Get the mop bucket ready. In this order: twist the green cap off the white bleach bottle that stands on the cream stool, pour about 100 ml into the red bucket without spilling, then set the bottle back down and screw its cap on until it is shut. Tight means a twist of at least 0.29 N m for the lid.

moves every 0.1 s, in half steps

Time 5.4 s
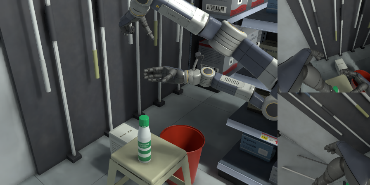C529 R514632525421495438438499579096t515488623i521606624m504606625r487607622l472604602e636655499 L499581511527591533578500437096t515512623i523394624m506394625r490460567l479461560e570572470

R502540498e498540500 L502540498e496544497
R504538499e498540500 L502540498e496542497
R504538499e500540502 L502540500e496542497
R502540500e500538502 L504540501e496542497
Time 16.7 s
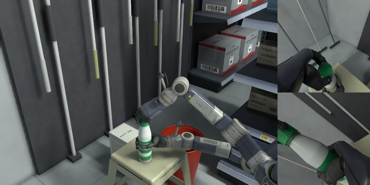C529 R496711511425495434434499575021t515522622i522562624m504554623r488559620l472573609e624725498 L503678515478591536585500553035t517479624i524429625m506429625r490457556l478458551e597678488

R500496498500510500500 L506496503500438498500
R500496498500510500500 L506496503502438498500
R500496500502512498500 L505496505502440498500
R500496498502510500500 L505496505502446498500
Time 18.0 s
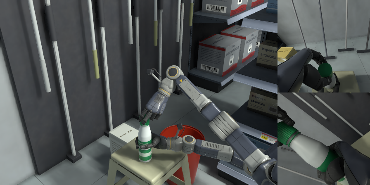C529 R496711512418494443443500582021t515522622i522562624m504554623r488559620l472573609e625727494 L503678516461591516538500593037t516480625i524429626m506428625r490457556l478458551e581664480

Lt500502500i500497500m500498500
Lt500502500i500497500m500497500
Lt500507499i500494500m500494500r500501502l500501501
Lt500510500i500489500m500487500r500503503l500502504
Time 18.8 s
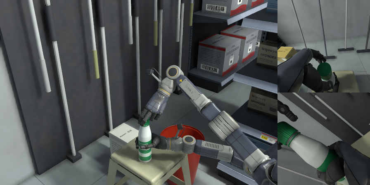C529 R496711511418494443443500582021t515522622i522562624m504554623r488559620l472573609e625727494 L503678516461591517538499593060t515490624i523416626m506414625r490460563l478461557e581664480

R502496500502496500500 L501498496500518500500r500500502
R502496498502494500500 L501498496500532500500r500500502l500500502e546548526
R502496498500490498500 L503500496500548502500
R502496498500488498500 L501500494500560502500r500500501l501500501
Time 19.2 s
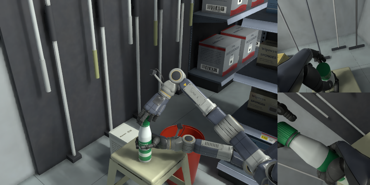C529 R496711511421495439439500579021t515522622i522562624m504555624r488559620l473574609e625727495 L503678516466591526559499581058t515490624i523416626m506416625r490460565l478461559e590673486

R502496500500488500500 L499498494500568502500
R503498496500486500500 L497498493500574502500e531516510
R502496498500484498500 L497498495500580502500
R502496498502484498500 L497498495500582502500
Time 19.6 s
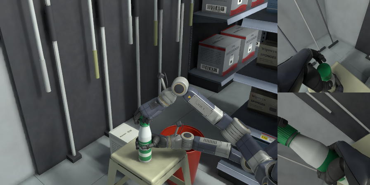C529 R496711511428495431431500572021t515522622i522562624m504555624r488559620l473574609e624725499 L502678516485590540593499538058t515490624i523416626m506416625r490460566l479461560e597677488

R502498498502484500500i498483494l500498500 L495498495500582502500
R502496498500486500500 L494498497498582502500e462458485
R504494499500486498500 L496496499500582502500
R504494499502484498500 L498496502500584502500
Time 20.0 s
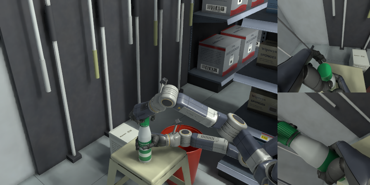C529 R497711510436495423423500564021t514522622i520562623m504555624r488559620l472574609e622721502 L502678516510590542597500477058t515490624i523416626m506416625r490460566l479461560e590669485

R502496498502484500500 L496496501500584502500
R502498498500484500500 L497498504500582502500
R504496499500486498500t502529492i500483495r500495498 L500498502500572502500
R506494499500490498500 L502498500500556500500
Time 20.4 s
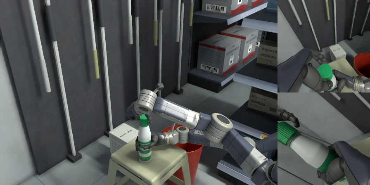C529 R497711509445495417416500555021t514522622i521562623m504555624r488559620l472574609e619716507 L502678516531591529567500426058t515490624i523416626m506416625r490460566l479461560e572662474

R505494497502494500500 L502496500500536500500
L502498500500516500500
hold
hold
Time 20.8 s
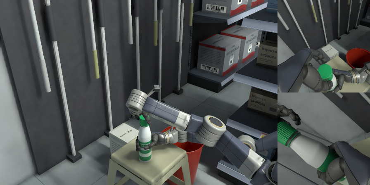C529 R498711509448495415415499553021t514522622i521563624m504554624r488559620l472574609e619714508 L502678516536590523554500416058t515490624i523416626m506416625r490460566l479461560e565661468

hold
hold
L505498497t500495500i500504500m500505500
L505498493
Lt500495500i500504500m500505500
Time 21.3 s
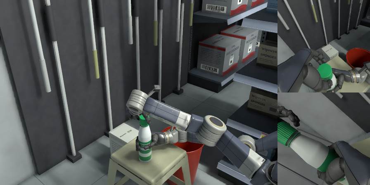C529 R498711509447495415415499553021t514522622i521563624m504554624r488559620l472574609e619714508 L502678515536590523554500416051t515486624i523419626m506420625r490460566l479461560e566661469

Lt500496500i500505500m500505500
Lt499496500i500505500m500505500
Lt499496500i500506500m500505500
Rt503529493l500498500 Lt500496500i500506500m500505500
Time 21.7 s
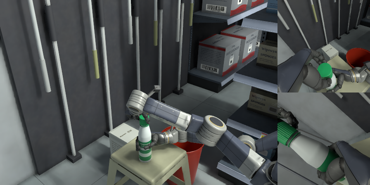C529 R498711509447495415415500553021t514522622i521563624m504554624r488559620l472574609e619714508 L502678515536590523554500416041t515482624i523425626m506426625r490460566l479461560e566661469

Lt500501500i500506500m500502500
Lt500499500i500502500
L504498499500498502500t501482497i499508498m500507498r500499499l500500499
R502496500500502500500 L504498499500486502500t503466490i499515496m499514495r500500497l500500497e519500518
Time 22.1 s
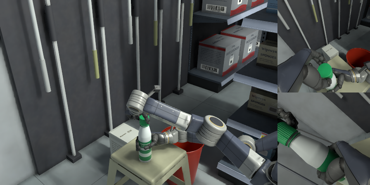C529 R498711509447495415415499553022t515522622i521563624m504554624r488559620l472574609e619714508 L502678515535591523554500416038t515481625i523429626m506428625r490460566l479461559e566661469

R502496502500504500500 L504498499500472500500t505458484i498521493m499520492
R502496502500508498500 L507498497500456500500t505460484r500500497l501500497
R502496500500512498500 L507498497500442500500t505459484i497523493m500523492r500500497
R502496500500512500500 L509498497500436500500t504466488i497519494m500519493r500500497l501499498
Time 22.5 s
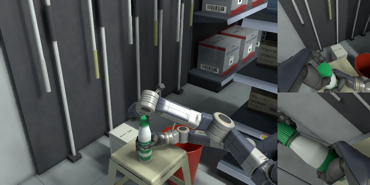C529 R497711509443496418418500557022t515522622i521562624m504554624r488559620l472574609e620718506 L502678515526590534578501437035t515478624i525429625m506427625r490460562l479461556e577664478

R502496500500512500500 L507498497500436500500t504469490i497517495m500518494r500500497l500500498e566526540
R502496502500512500500 L507498497500436500500t504465487i497519494m499520492l500500498
R500496500500512500500 L509498497500436500500t505461485i497522494m499522492r500499497l500500498
R500496502500512500500 L508498499500438500500t504468489i497518495m500518494l500499498
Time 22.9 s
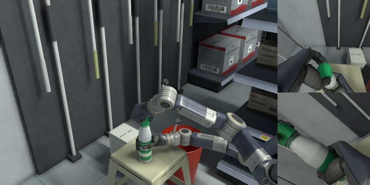C529 R497711510436495424424499564022t514521622i521562624m504554624r488559620l472574609e622721502 L503677515507590542598501481035t515478624i524429626m506428625r491460558l479460553e591670486

R502496502498512500500t504531492i499484495m500495498 L508498501500438498500t503471491i497517496m500517495
R500496502498512498500 L508498501500436498500m500517494r499499499l500499499e529528509
R500496502500512498500 L508498501500436500500i498517495l500499499e521522506
R500496500500512500500 L508498501500436500500t503468490i498518495m500518494r500499499e506516503
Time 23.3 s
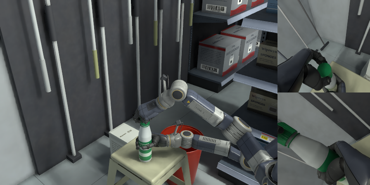C529 R497711511429495430430499571022t514522622i521562624m504555624r488559620l472574609e623725499 L503677515487590541596500529035t515479624i524429626m506427625r490459557l478459552e598676488

R500496500498512500500 L508498503500436498500t504465488i497520494m499520493r500498499l500499499e492508499
R500496502498512498500 L506498503500434498500t503470491i497517495m499517494e481496495
R500500502500512498500 L504498501500434500500
R500496502500512498500 L504496501502438500500t503468490i498518495m500517494
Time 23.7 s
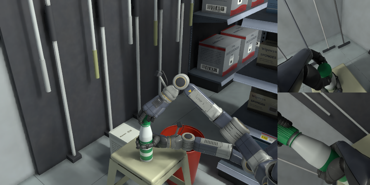C529 R496710511423495437437499577017t515524622i521560623m504551623r488555618l472574609e625726496 L503678516470591530571500570035t515479625i524430626m506428625r490457556l478458551e595676488

R501502504498512498500t503528492m500499500l500496500 L502496502502440500500t504461486i497520494m500519493
R501502504498510500500 L502498502502450500500t504457483i497522493m500521492
R502504502498506500500t501528492r500502502 L502496498500462500500
L501494496500478498500
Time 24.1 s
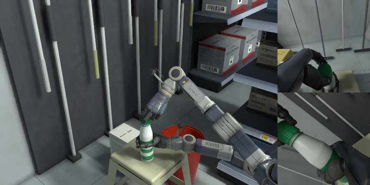C529 R496710512418495443442499582016t516524622i521560623m504551623r488555619l472573609e625727494 L504677516460590517540501592035t516480625i524431626m506429625r490457556l478458551e584667483

L501490496i497521493
R504504501498500500500r500499500l500497500 L502488498
L502486498
hold
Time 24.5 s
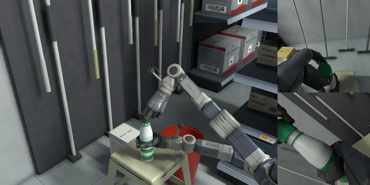C529 R496710512418495443443499582016t516524622i521560623m504551623r488556620l472572609e625727494 L504676516460591515537500593035t516480625i524431626m506429625r490457556l478458551e581662480

Rr500498499l501497500 L501494496
hold
L500496498
hold
